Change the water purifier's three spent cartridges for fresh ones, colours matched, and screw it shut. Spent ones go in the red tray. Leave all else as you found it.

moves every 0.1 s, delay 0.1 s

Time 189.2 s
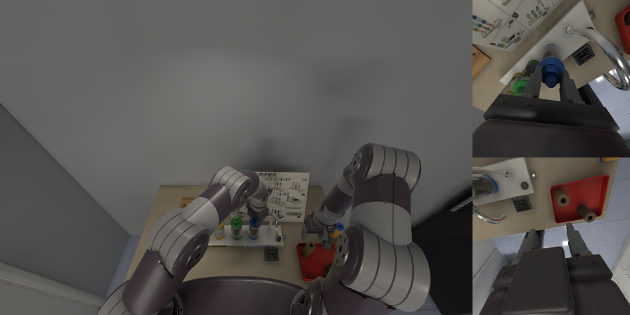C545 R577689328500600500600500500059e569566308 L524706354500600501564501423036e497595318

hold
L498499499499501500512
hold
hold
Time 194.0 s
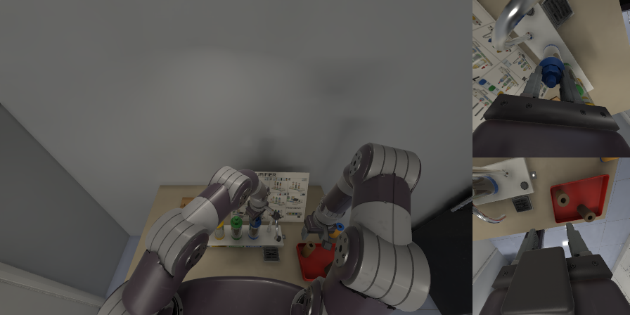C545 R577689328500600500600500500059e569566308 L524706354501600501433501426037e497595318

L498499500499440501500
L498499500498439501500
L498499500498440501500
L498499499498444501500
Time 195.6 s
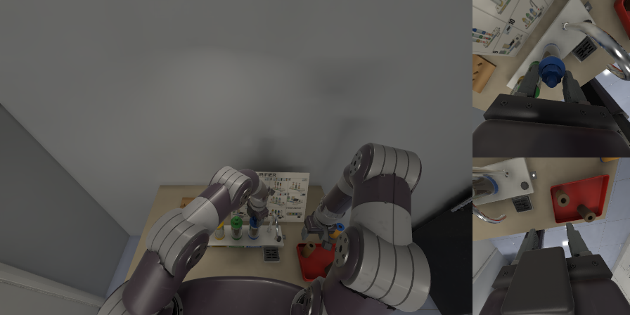C545 R577689328500600500600500500059e569566307 L523706354500600500543500410049e497595318

L499499499500560499500
L499499499500561500500
L499499499500561500500
L499499499500561499500
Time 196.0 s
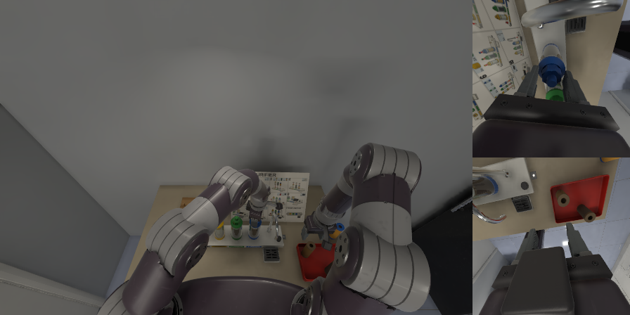C545 R577689328500600500600500500059e569566307 L524706354500600500457500410049e497595318

L499499499500561499500
L499499499500561500500
L499500499500560500500
L499500499500560499500
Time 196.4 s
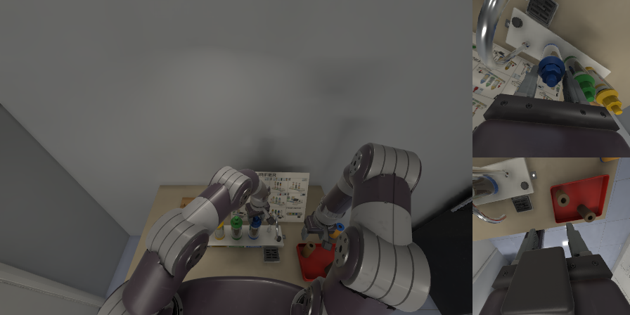C545 R577689328500600500600500500059e569566307 L524706354500600500403500478049e497595318

L498499499500560499500
L498499499500560500500
L499499499500560500500
L499499498500561500500
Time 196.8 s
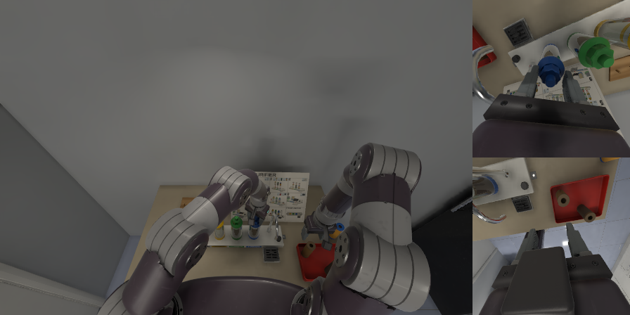C545 R577689328500600500600500500059e569566307 L523706354500600500421500562049e497595318

L499499499500561500500
L499499499500560499500
L499499499500560499500
L499499499500561500500
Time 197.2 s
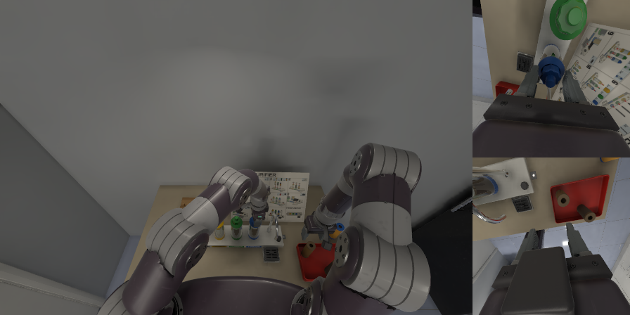C545 R577689328500600500600500500059e569566307 L523706354500600500499500600049e497595318

L499499499500557500500
L499499499500535499500
L499499499500512499460
L499499499501502500460
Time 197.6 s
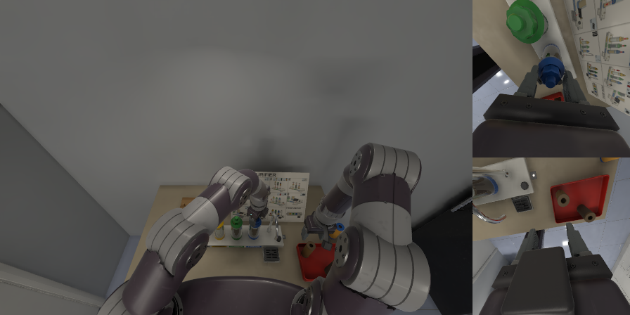C545 R577689328500600500600500500059e569566307 L524706354500600500560500580049e497595318

L499499499501500500462
hold
L499499499501495500500
L499499499501475500500
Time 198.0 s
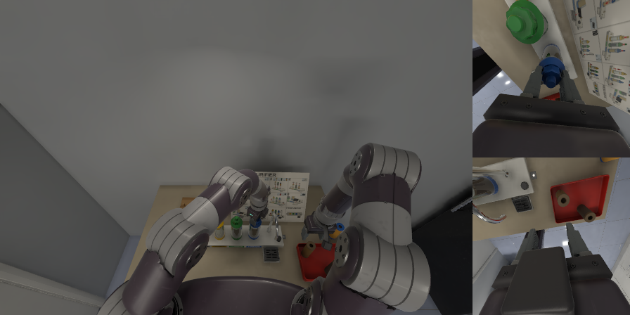C545 R577689328500600500600500500059e569566307 L524706354500600500560500580036e497595318

L499499499501453500500
L499498500500442501500
L499498500500440501500
L499498500500439501500
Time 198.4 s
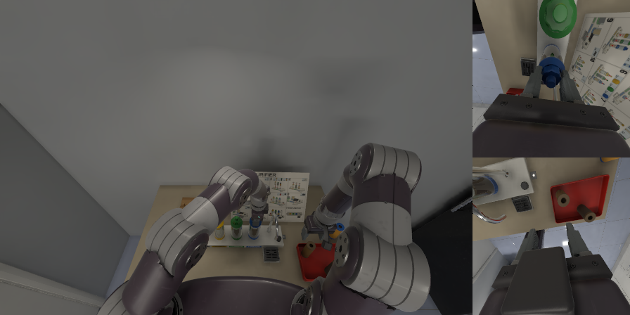C545 R577689328500600500600500500059e569566308 L524706354500600500496500600036e497595318

L499498500500439501500
L499498500500440501500
L499498500500440501500
L499497500500440501500
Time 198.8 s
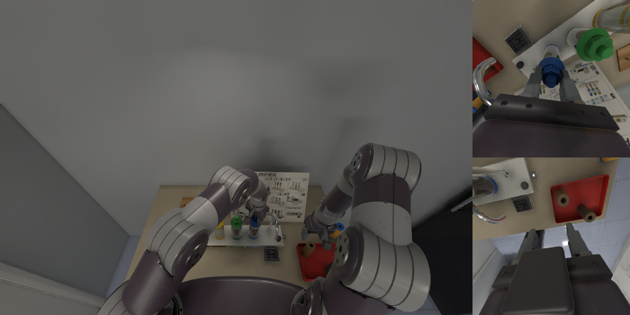C545 R577689328500600500600500500059e569566308 L524706354501600500419501559036e497595318

L499497500500440501500
L499497500500439502500
L498497500499440502500
L498497500499440501500
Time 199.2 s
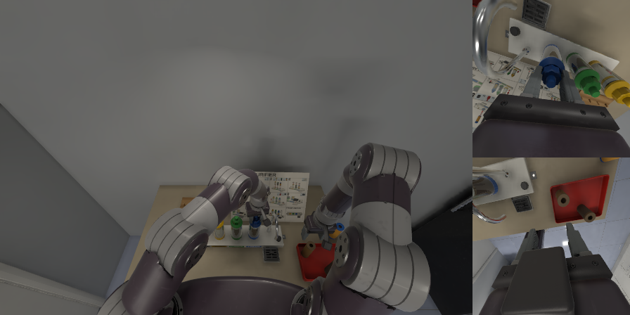C545 R577689328500600500600500500059e569566308 L524705354501600501404501473036e497594318

L498497500499440502500
L498496500499439502500
L498496500499439501500
L498496500499440501500
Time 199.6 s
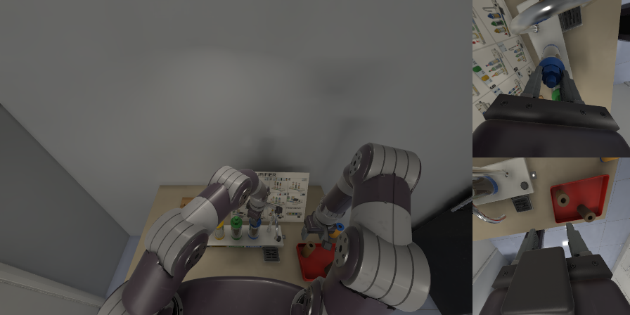C545 R577689328500600500600500500059e569566308 L524705354501600501461501408036e497594318

L498496500499440501500
L498496500499440501500
L498496500498443501500
L498497499499464500500
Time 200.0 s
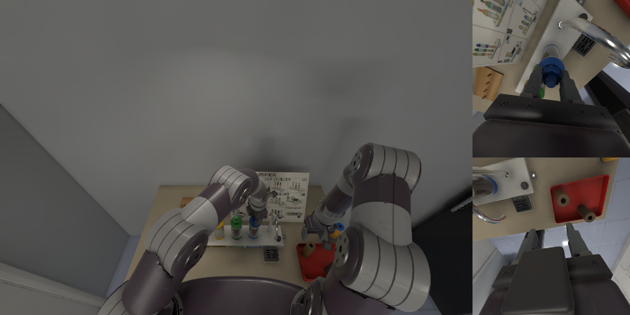C545 R577689328500600500600500500059e569566308 L523705354500600501546500411036e497594318

L499499498500487500500
hold
hold
hold
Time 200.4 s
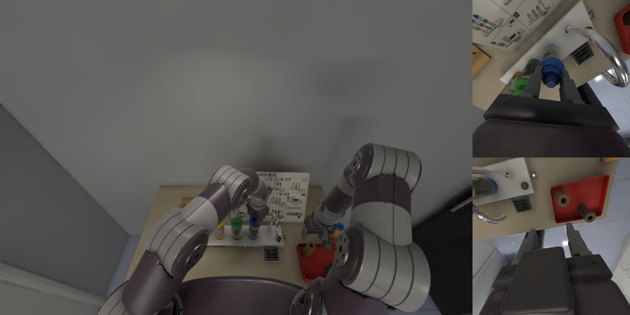C545 R577689328500600500600500500059e569566307 L524704354500600500564500423036e497594318

hold
L498489499
L498478499
L499467499
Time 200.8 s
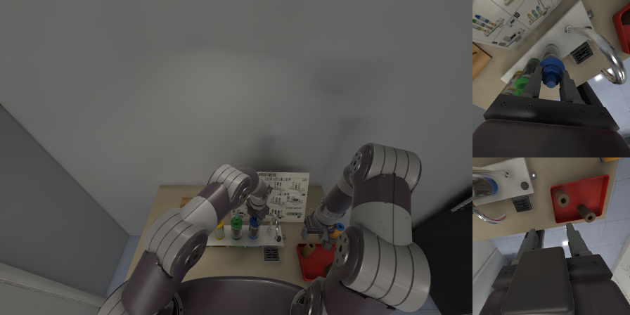C545 R577689328500600500600500500059e569566307 L523702354500600500564500423036e497593317

L499460498
L500456499
L500455500
L499456499
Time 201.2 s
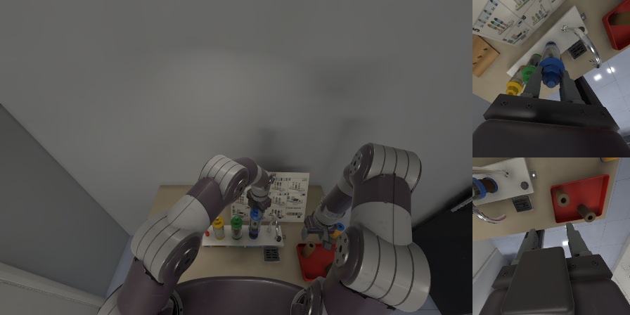C545 R577689328500600500600500500059e569566308 L524685354500600500564500423036e494581314

R499498499 L498459498
R496491500500501500500 L496464496
R492485502 L493469492
R484486506 L487480485
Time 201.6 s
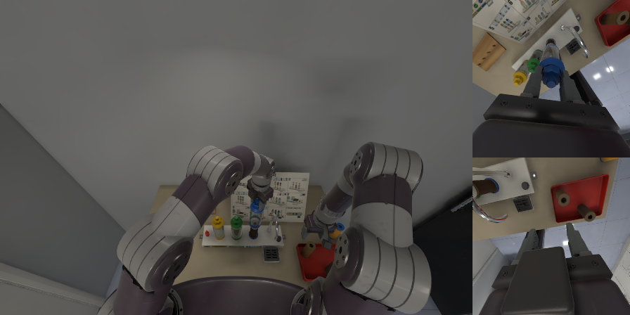C545 R576687328500600500600500499059e568565307 L523669353500600500564500423036e491570309

R476492510500498500500 L481490478
R467497515500495500500 L475497471
R459499518500493500500 L471500466
R453499520500493500500 L467503462
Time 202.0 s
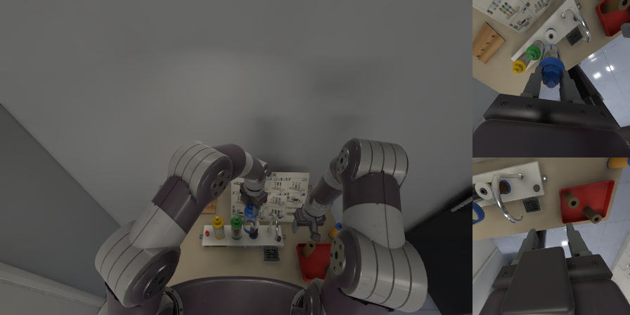C545 R565684333501600500600500504059e561562308 L515666343500600500564500423036e486562303

R451499522501493501500 L463504462
R451499522501494501500e484503505 L458503468500497501500e481484487
R451500522500495501500 L454503476500493501500
R452503522 L451504488499488501500
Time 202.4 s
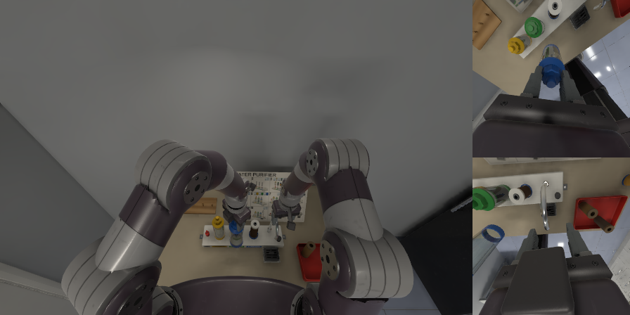C545 R545684343500600500599500513059e548564311 L499668329501600501566500425036e478555295

R454508521 L449505500499485500500
R460518519501502501500 L453504509500484501500
R468529514501505501500 L461503512500486501500
R479536509501508501500 L472501511500489501500
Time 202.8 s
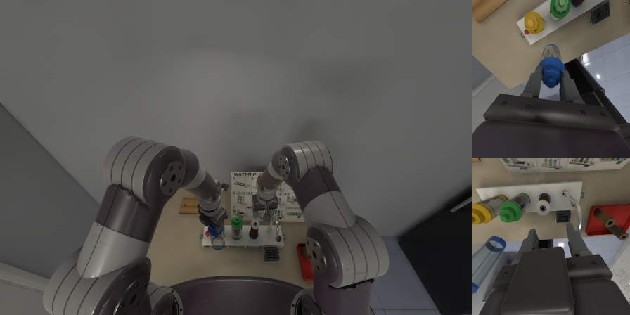C545 R528690351501600499599499512059e537571317 L479670330501600500581499441036e469553295

R490537503501509501500 L482500506501493501500
R497530500501507501500 L492499502501496501500
R500520499501504501500 L498499500
R501510499501502501500
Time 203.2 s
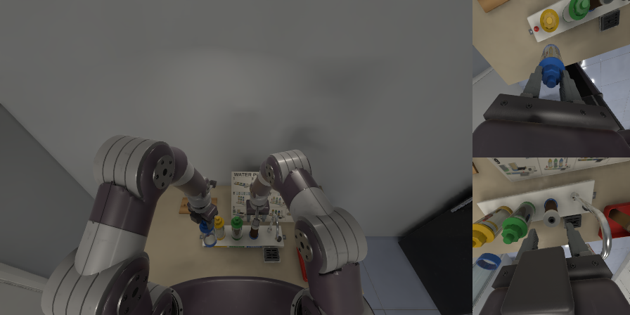C545 R523704353501600499600499502059e532584322 L472670332500600500586500448036e464553297

hold
hold
hold
hold
L501499499
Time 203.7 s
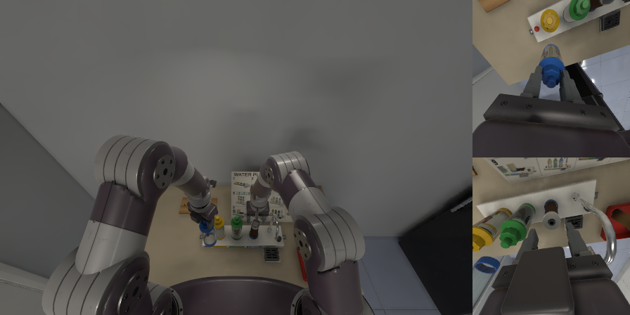C545 R523706353500600500600500500059e532586324 L472670332500600500586500448036e464553297

R501499499 L502499499
hold
hold
hold
R500507499
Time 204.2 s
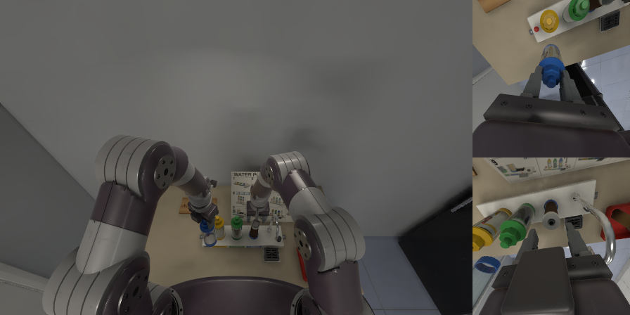C545 R523705353500600500600500500059e532586324 L473670332500600500586500449036e464553298

R500515499
R501521499
R501522499
R501518499
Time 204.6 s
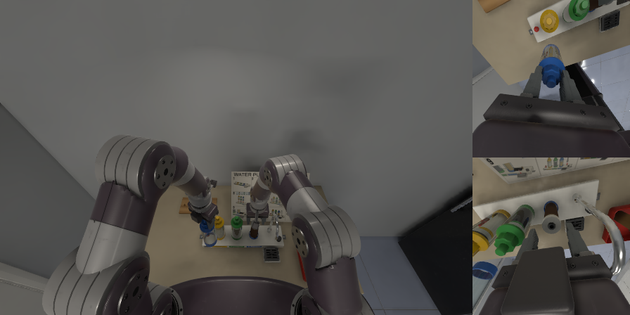C545 R524711353500600500600500500059e532591326 L473670333500600500586500449036e464553298

R500512499
R500505499
hold
hold
